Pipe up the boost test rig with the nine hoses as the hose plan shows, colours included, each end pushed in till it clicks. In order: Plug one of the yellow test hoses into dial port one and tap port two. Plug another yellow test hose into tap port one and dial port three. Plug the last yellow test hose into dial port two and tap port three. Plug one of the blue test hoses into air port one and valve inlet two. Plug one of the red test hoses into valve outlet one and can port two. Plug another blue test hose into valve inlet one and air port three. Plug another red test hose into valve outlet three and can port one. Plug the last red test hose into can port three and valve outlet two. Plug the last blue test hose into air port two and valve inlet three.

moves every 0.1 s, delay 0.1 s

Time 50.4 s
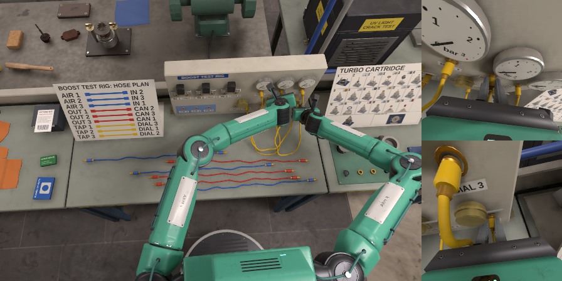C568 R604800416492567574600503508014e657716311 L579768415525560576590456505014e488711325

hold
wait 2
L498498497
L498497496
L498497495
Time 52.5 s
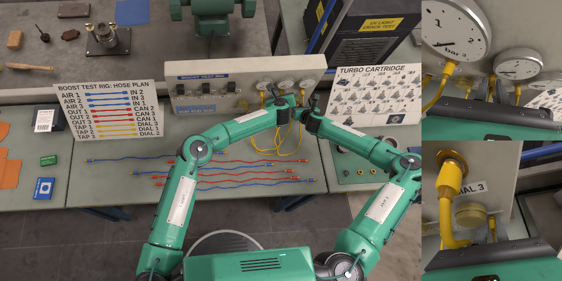C568 R604799417492566574600503508020e657716311 L579767415525559577590456505020e488711325

hold
hold
R500490489 L494491488
R500480478500500500505 L489484477500500501504
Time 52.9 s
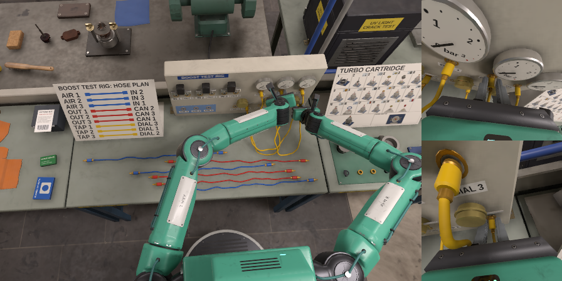C568 R604799417492566574600503508020e657716311 L579767415525560576590456505020e488711325

R499473471 L481481470500500502500
R496471469 L474485467499500503500
R494471468 L466489467499500504500
R492471468e512487484 L460492466499499506500
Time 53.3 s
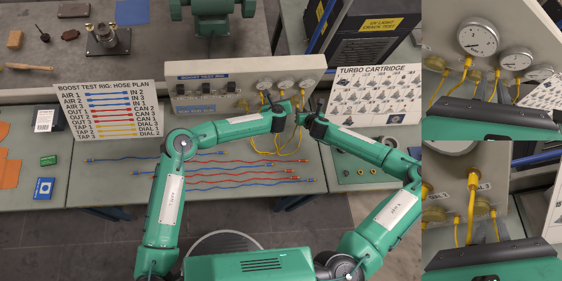C568 R603787403492566575600503508024e666710301 L568760401523561576592460505024e472700327

R491470467500501499500 L456493465499499507500
R490469467 L456493464499500506500
R487473469500502500500 L454495466499499506500
R485475472500504500500 L452495469499497506500
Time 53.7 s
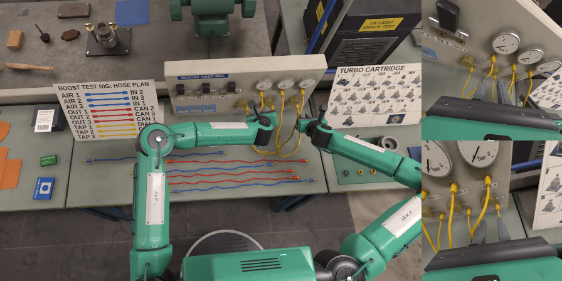C568 R600776391493566575600502507024e670707295 L553758388518563576594467505024e460692326

R482481477500506500500 L449497474499495505500
R481485482499506499500 L447499478498494504500
R480489486499507499500e488492516 L444500483498492503500
R480492489500508500500e484492520 L443502487498491502500e466493488
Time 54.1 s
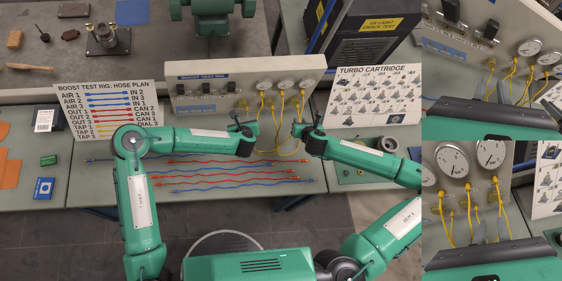C568 R593769382500567575600502499025e670705295 L531757378508565576596473512024e444686322

R478494490500509500500 L442502489498490502500
R477495492500509500500 L443501490498489502500
R476498492500509500500 L443503491498489502500
R475497493500510500500 L443503491498489502500
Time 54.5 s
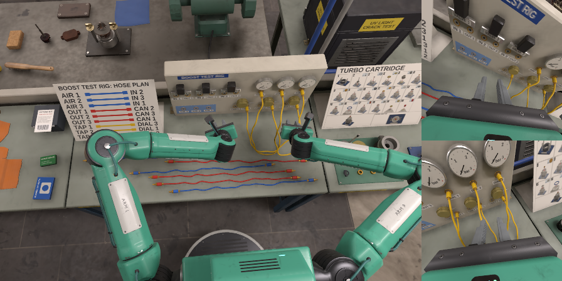C568 R584767379509567574599502486025e662702304 L507758373496567574593476527024e429683317

R474497493500511499500 L442503490498489502500
R474498493500511499500 L442503490499489501500e466499481
R475498493500510500500 L443502491499489501500
R476498493500510500500 L444502490498489502500
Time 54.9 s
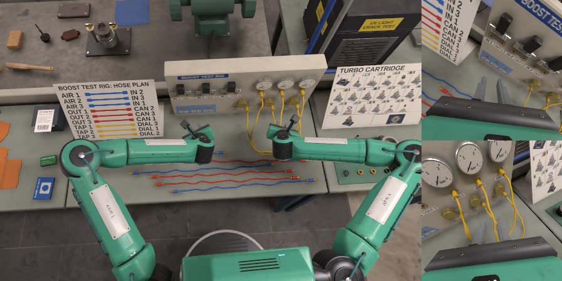C568 R573766376521567572596501471025e650701316 L483759370483568571588478541024e413683309

R476499493500510500500 L444502490498489502500
R475499493500510500500 L444502491499489502500
R476500493500510500500 L444503490499489501500e471503475
R476501494500511500500 L444504490498489501500
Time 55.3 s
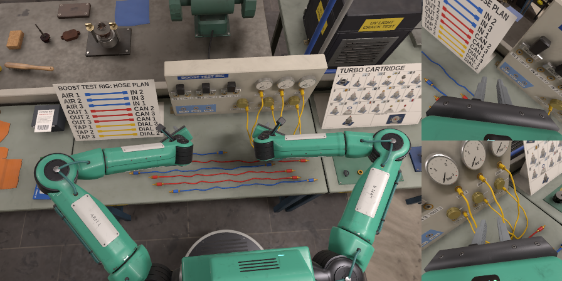C568 R561766374533567567589502455025e632702328 L456761366469569565580482557024e396684296

R477503494500511500500e462503517 L445506490498488502500e472514476
R475503493500511500500e460502516 L445508491498487502500e472522476
R472505493500513500500e454497515 L446510491498487502500
R470507492499514500500e447489513 L446510491498487502500
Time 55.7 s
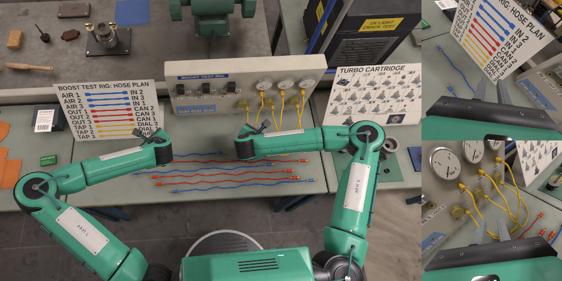C568 R551768371544567560580501440025e615702334 L433765362457570556569485571024e384691285

R469508492500515500500e443486510 L447512490498486502500e481522480
R470510492500515500500e443488507 L447514490498485502500e483525481
R470512492500515500500e443489503 L447516490498485502500
R471513493500515500500e444492500 L447515491498485503500
